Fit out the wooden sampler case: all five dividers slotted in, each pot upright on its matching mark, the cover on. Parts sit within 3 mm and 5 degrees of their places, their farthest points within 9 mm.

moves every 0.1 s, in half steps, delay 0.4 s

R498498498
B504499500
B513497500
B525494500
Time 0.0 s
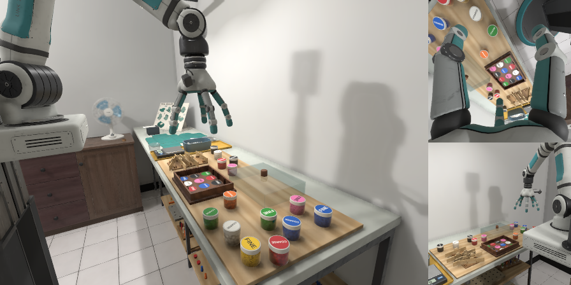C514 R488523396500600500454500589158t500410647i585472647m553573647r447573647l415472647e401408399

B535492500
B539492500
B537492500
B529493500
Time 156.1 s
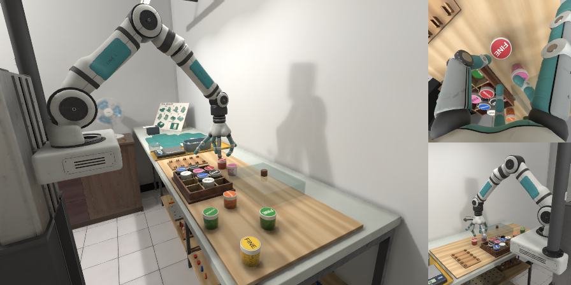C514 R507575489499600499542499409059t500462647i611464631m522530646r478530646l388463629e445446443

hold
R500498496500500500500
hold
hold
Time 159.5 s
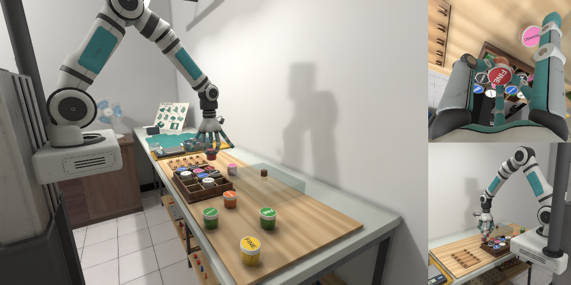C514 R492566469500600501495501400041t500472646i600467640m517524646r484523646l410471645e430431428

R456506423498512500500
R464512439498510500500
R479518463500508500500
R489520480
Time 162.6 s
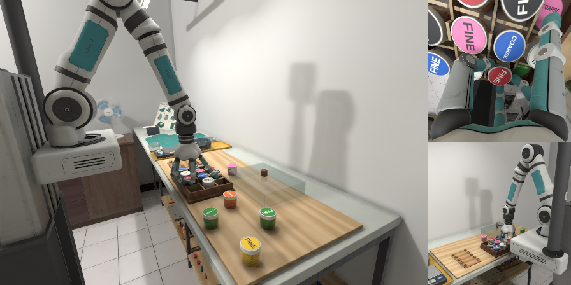C514 R473584437500600500472500404046t500469646i600467640m518525647r483525647l411471645e432430421

R505464476500502500500i505499496l486495489
R515474458i504499496l489497492
R522482439i505499495l493498494
R530488423
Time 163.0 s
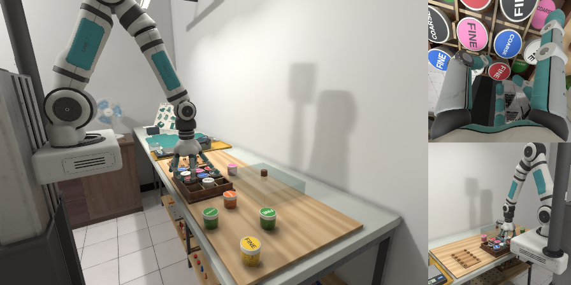C514 R474578436500600500472500404057t500463646i606465636m521530647r479529647l399467639e426427418

R534494411500502500500i504499497
R535498405i502499498
R535498403500502500500
R535500403
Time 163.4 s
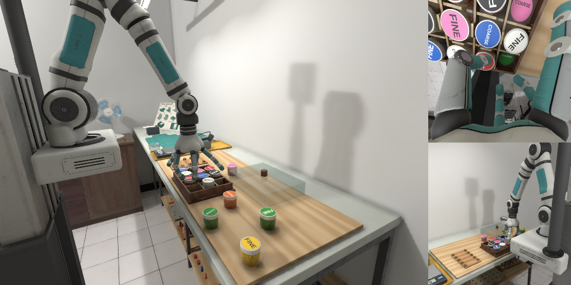C514 R478573424500600500471500404058t500463646i611464631m522530647r479530647l388464630e424425412

R535502403498502500500i503499497
R534504409i504499496
R530506419
R524512433i504499496
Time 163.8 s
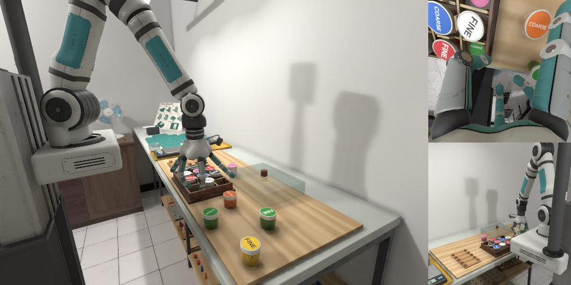C514 R486573404500600501470501405058t500463646i609464632m522530647r479530647l388464629e428427405

R517516450
R509522472
R504524488498502500500
R502514496
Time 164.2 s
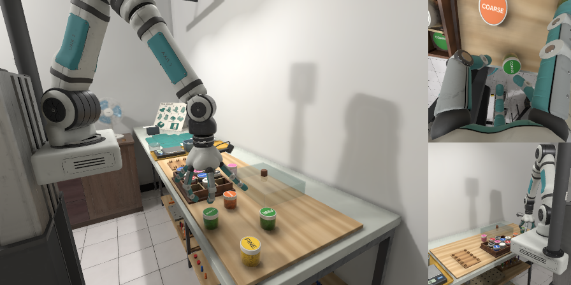C514 R492575386499600501469501405058t500463646i610464632m522530647r479530647l388464629e434430398

hold
R498498500500500498500
hold
hold
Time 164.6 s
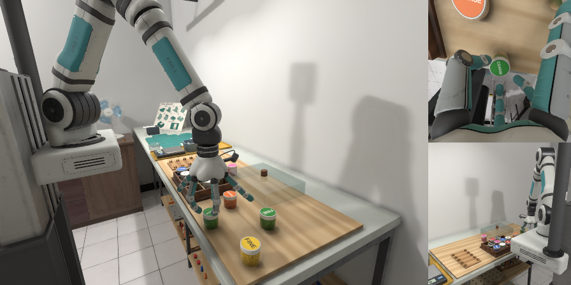C514 R494580382499600500468500405058t500463646i611464631m522530647r479530647l388464629e439433395

R498500500
hold
hold
R498500502
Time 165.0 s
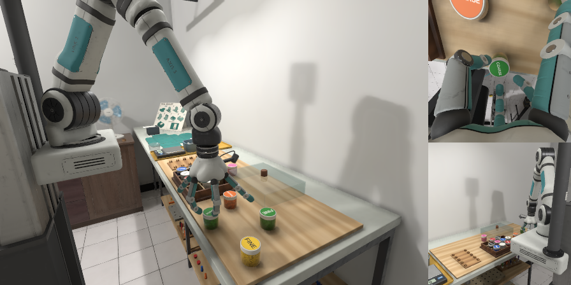C514 R494580382500600500468500405058t500463646i611464631m522530647r479530647l388464629e439433395

hold
hold
R498498500
hold
R498508500t500503500i502499498m498497500r502497500
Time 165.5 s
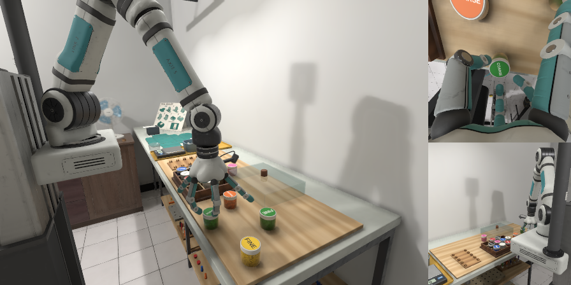C514 R494580382500600500468500405058t500463646i611464631m522530647r479530647l388464629e439433395

R498528498t500504500m497496500r503496500
R498534498t500504500m497496500r503496500
R498526500t500504500m497496500r503495500
R500512500t500504500m497496500r503495500
Rt500504500m497496500r503495500
Rt500504501m497496500r500499500
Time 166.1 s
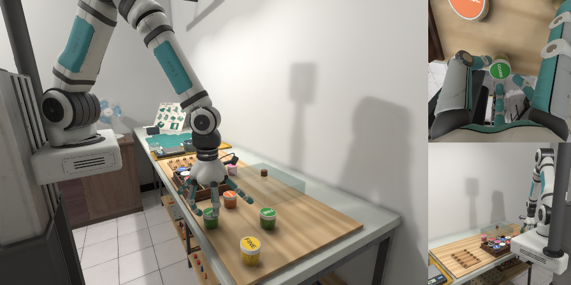C514 R494585382500600500468500405051t500466646i611464630m519527647r481527647l388464629e442435394

Rt500501500m499498499r502498499
Rt500505497i499500500m497496497r504495497l502501502
R498498500t500507496i496501504m496494497r506493497l505502505
R498496500t500508496i493502506l506502505
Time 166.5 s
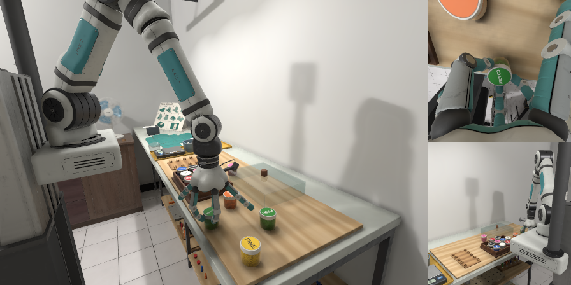C514 R494586382500600500468500405043t500470647i612464630m517524647r483523647l388464629e444436394

R498492500t500509496i494502505m495494497r505493496l506502505
R498482500t500509496i494502505m494493496r506492496l506502505
R498468500t500510496l506502505
R496456502i497501502l506502504
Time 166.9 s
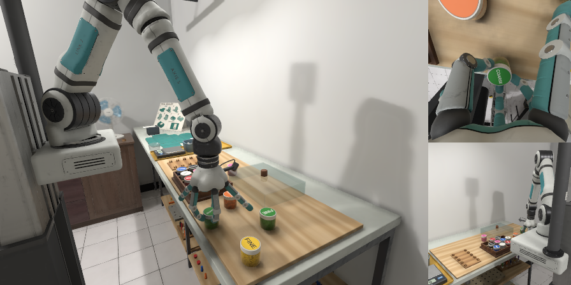C514 R494586382500600500468500405041t500471646i607465634m517523646r483523647l392465633e444436394

R494450506l507502504
R494452512i499501501l506502504
R493458520i497501502l507502504
R487466528
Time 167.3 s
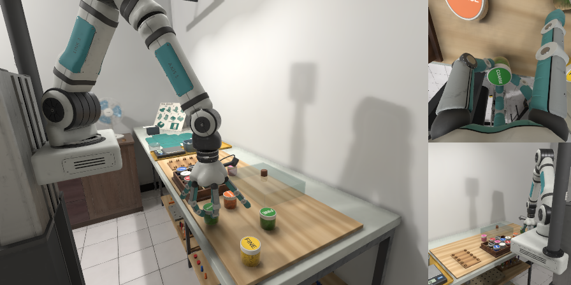C514 R494579382500600500468500405041t500471646i601467639m517523646r484522647l400468639e439433395

R485470536i499500501
R483476544i499500500l503501501
R479482553
R478488561i499500501l503501501
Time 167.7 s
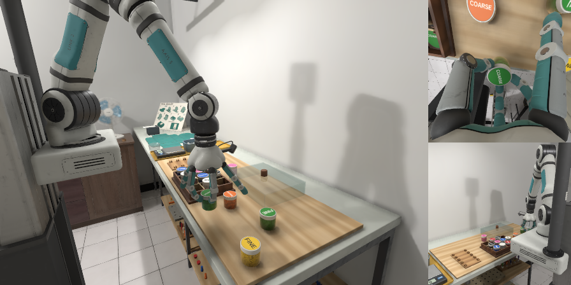C514 R492571388500600500468500405041t500471646i598468641m517523646r484522647l407470644e431428399

R474492569i496501502
R472496579i497501502
R466500589i500501500
R468502587i499501500
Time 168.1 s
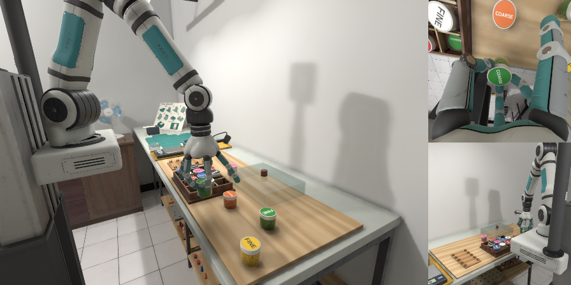C514 R488567398500600500468500405041t500471646i598468641m517523646r484522647l410471645e425425404

R470506575
R479512553
R489518528i497501501r505492496
R494516512i496501502
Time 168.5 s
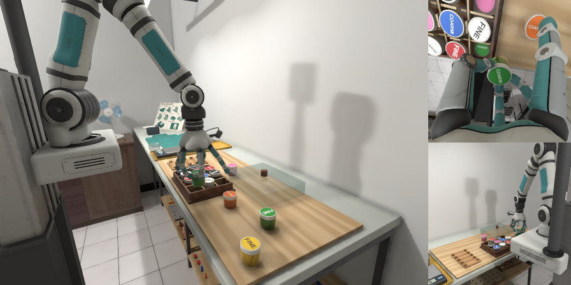C514 R482567417500600499468499405041t500471646i595469643m516523646r484522647l411471645e421424409

R498508502
hold
hold
hold
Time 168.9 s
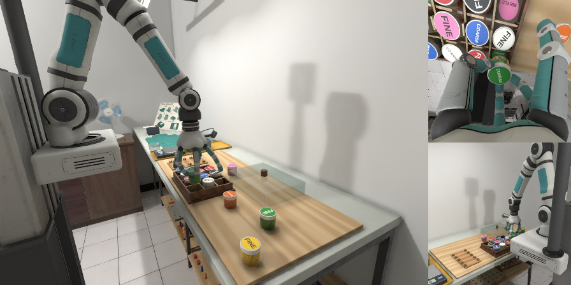C514 R479571425500600499468499405040t500471646i591471644m516523646r484522646l411471645e422425412

hold
hold
hold
R500498496
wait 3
R498508498
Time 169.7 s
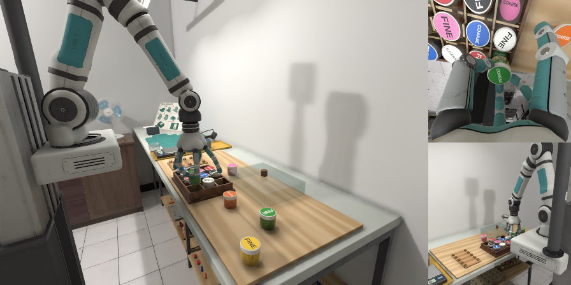C514 R479571425500600500468500405040t500471646i589471645m516523646r484522646l411471645e423425412

R496520496
R498532496
R500536496
R500534498
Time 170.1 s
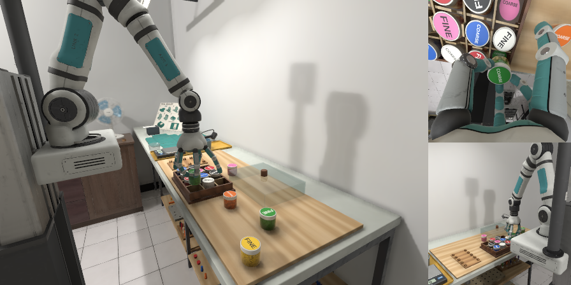C514 R479572425500600500468500405040t500471646i589471645m516523646r484522646l411471645e423425412

R498528498
R498520498m496493497
R498514498
hold
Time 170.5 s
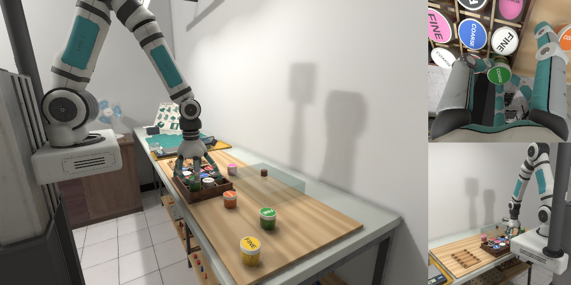C514 R479579424500600500468500405040t500471646i589471645m516523646r484522646l411471645e430428414

hold
hold
R498500498t500508497m497495498r504494497
Rt500503499m499498499r501498499
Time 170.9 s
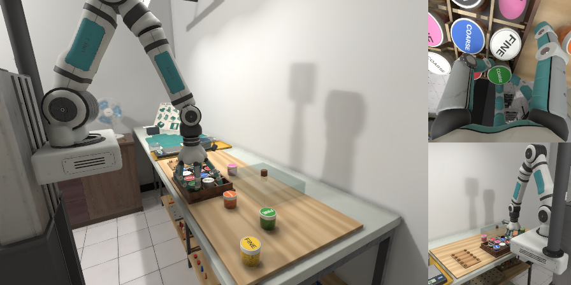C514 R479583424500600500468500405040t500471646i589471645m516523646r484522646l411471645e434430414

R498500498t500499500m500501500r500501500
hold
Rt500499500m500501500r499501500
R498496498m501501500
R498478498t500497500m502502500r498502500
R500460500500498500500t500494500i508497496m504505500r495506500l492497496
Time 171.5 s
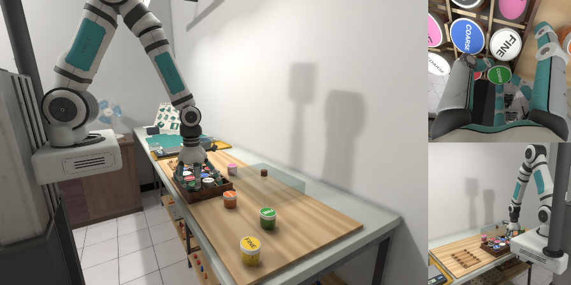C514 R479583424500600500468500405044t500469646i589471645m517524646r483523647l411471645e434430415

R506456510500494500500i513496492r496506500l487496493
R517464520500488500500i514495491m503504500l487496492
R529476535500482500500i513496491l487496491
R541484551500480500500i511497492l489496492
R554490567500478500500i508498494l492497494
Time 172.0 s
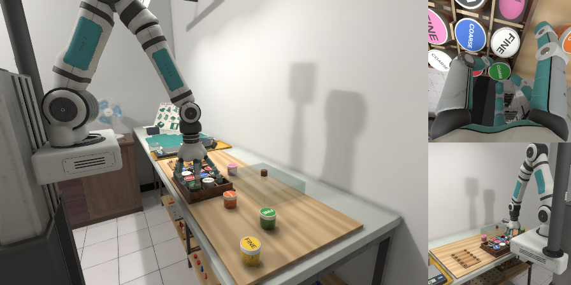C514 R480577425500600500470500404055t500464646i596469642m520528646r479528647l404469642e428427414

R562494576502474500500l495498496
R566496582502472500500i502499498
R566498582502472500500i502499498
R566498582500472500500
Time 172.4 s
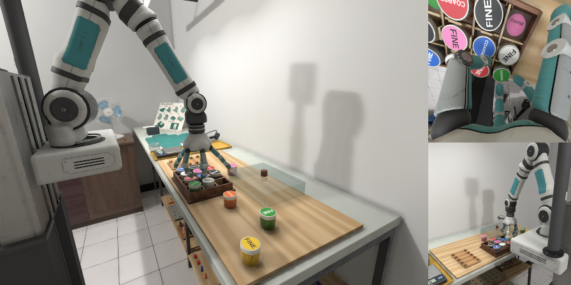C514 R487573434500600499482499402058t500463646i610465632m522530646r478530647l391465632e431429418

R566500582500472500500l498500498
R560504576502474500500
R554508567502478498500l498499498
R543512553502480498500
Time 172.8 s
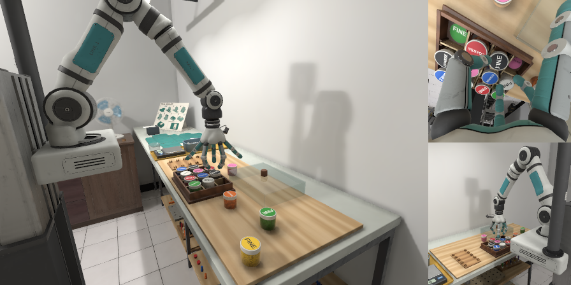C514 R502573452499600500504500400058t500463646i612464630m522530646r478530647l389464631e440435426

R533516539502482500500
R519522522502488500500l499500499
R508524510502494498500
R502516502
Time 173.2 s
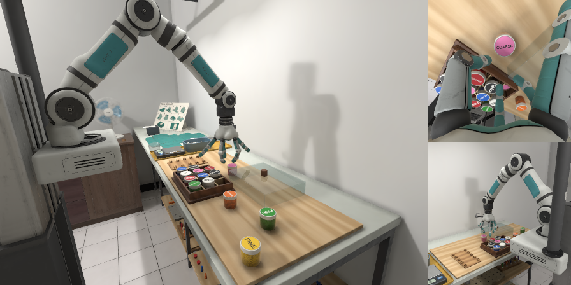C514 R515574468500600499522499402058t500463646i613464629m522530646r478530647l388464630e448444434

R500504498500498500500
hold
hold
hold
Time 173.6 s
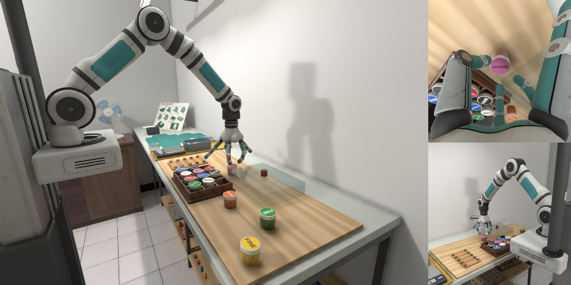C514 R519579473500600500530500405058t500463646i613464629m522530646r478530647l387463629e452449437

hold
R498518496t500503500m498498500r502497500
R498536496t500504500m497497500r503496500
R500534498t500504500m497497500r503496500
R500518498t500504500m498496500r503496500
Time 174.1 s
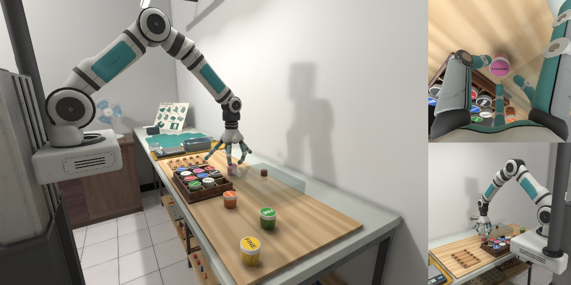C514 R519579473500600500531500405058t500463646i613464629m522530646r478530647l387463629e452449437

R498506498t500504500m498496500r503496500
Rt500504500m498496500r503496500
Rt500504500m497496500r503496500
Rt500501500m499500500r501499500
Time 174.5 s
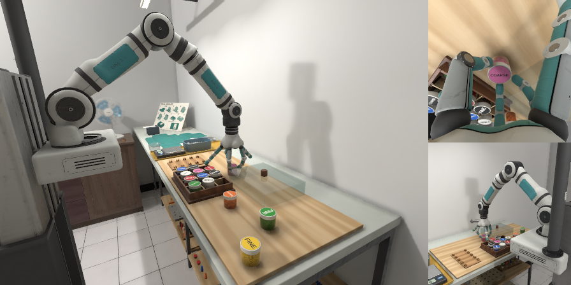C514 R519586473499600500531500405049t500468646i613464629m519527646r481526647l387463629e454452438

Rt500504498i499500501m498497498r503496498l502500502
Rt500509496i496501504m496494497r505493496l505502505
Rt500511495i493502506m494492496r506491495l506502505
R500496498i493502506l507502506
R500492498t500511496i494502505l506502505
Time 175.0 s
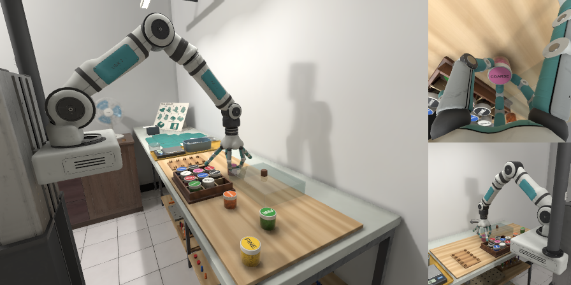C514 R519586473499600500531500405043t500470646i612464630m518524646r483523647l388463630e455452438

R500486498i494502505l506502505
R498476496i494502505l506502504
R498464496500496498500
R498452494500488498500
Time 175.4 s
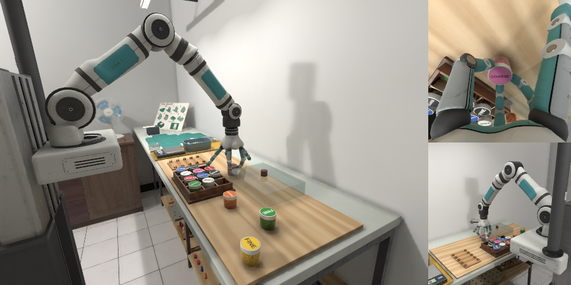C514 R519586473500600500531500405041t500471646i605466636m518523646r484522646l394466636e454452438

R496450490500478500500l505501503
R496454482500474500500l506502503
R491460474500472500500
R487466466500470502500l504501502
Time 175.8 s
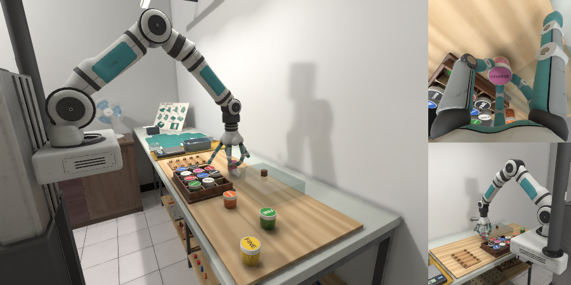C514 R519579472500600500535500406041t500471646i600468640m517523646r484522646l401468640e451448437

R485472460500468502500l505502502
R483480452500468500500
R479484447500466500500
R476490439500466500500
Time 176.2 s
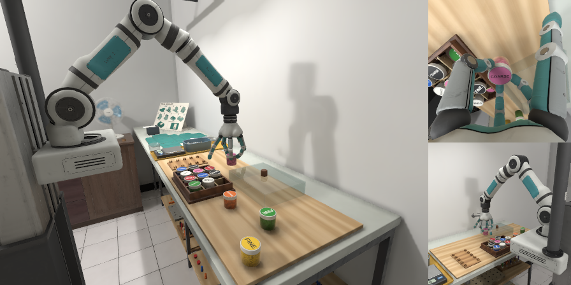C514 R517570468500600500554500416041t500471646i600468640m517523646r484522646l407470643e447442432

R474494433500468500500
R472498429500470500500
R474500429500470500500
R474504433500472500500
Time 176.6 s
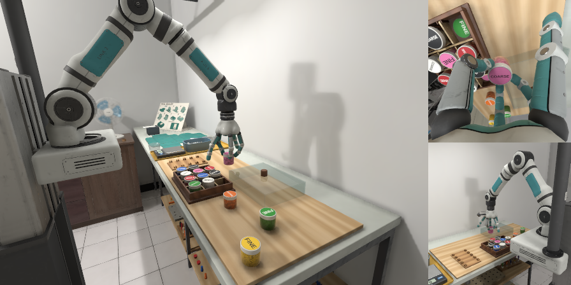C514 R513567457500600500573500432041t500471646i600468640m517523646r484522646l411471645e442437426

R476508441500476500500
R483514458498482500500
R491518478498488500500
R498512492
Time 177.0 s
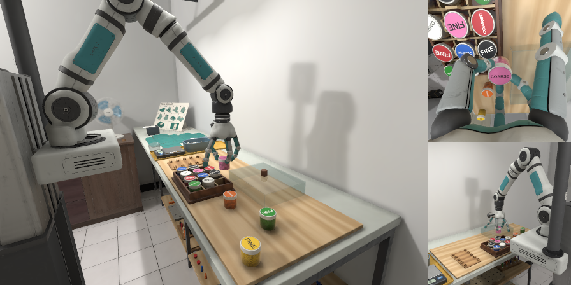C514 R507568442500600501587500450041t500471646i600468640m517523646r484522646l411471645e438433420

R498504496
hold
hold
hold
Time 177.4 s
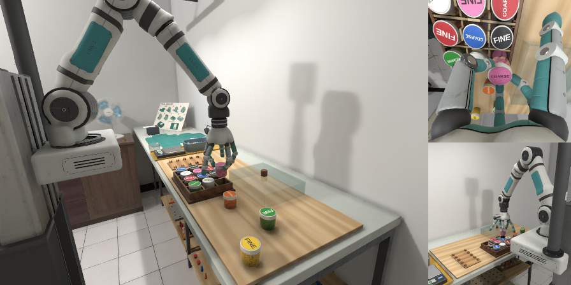C514 R505571436500600500591500459041t500471646i600468640m517523646r484523646l411471645e438433418

R498510500
R498524500
R498534498
R498536498
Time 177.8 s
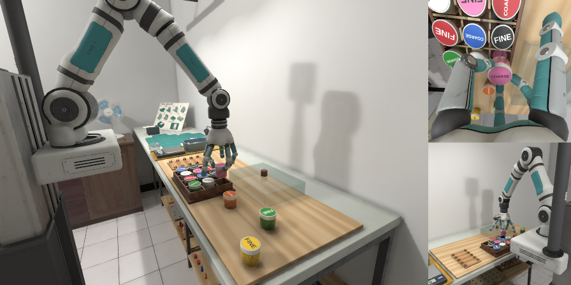C514 R504571436500600500591500459041t500471646i600468640m517523646r484522646l411471645e438433418

R498534498
R498528498
R498520498
R498512498
